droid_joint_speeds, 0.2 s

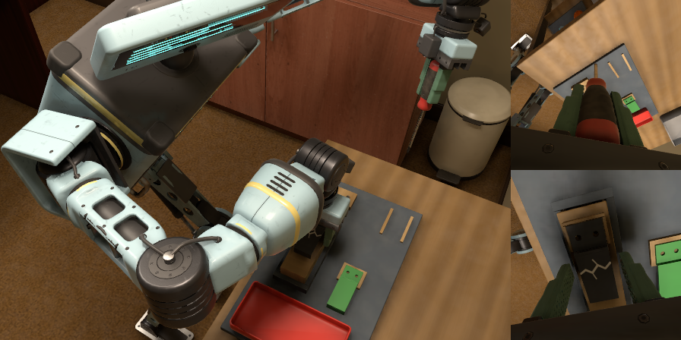R joints 135 25 -96 106 -79 86 -10, 465 -67 920, 0 1 -100, 100 0 0, 54. L joints 147 43 -92 79 -59 95 85, 563 229 1088, 0 -34 -94, 69 -68 25, 29. Torso joints 340. Base. Camera 652 -632 1821, -31 56 -77, 88 48 0

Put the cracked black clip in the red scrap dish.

[0.02, -0.01, -0.05, 0.00, 0.01, -0.04, 0.00, 0.51, -0.01, 0.00, 0.00, 0.00, 0.00, -0.01, 0.00, 1.00, 0.004, 0.000, 0.000, 0.00]
